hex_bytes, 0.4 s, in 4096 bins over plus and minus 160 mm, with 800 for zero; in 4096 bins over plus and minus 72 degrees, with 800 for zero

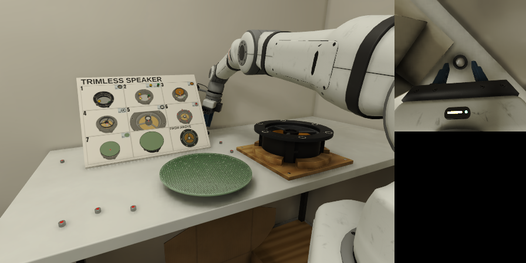R 34 231 915, -24 97 9, 35 0 94, 54. Camera 276, -1 27 96, 100 2 0

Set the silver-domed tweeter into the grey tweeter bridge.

7FB7F3870800800800823
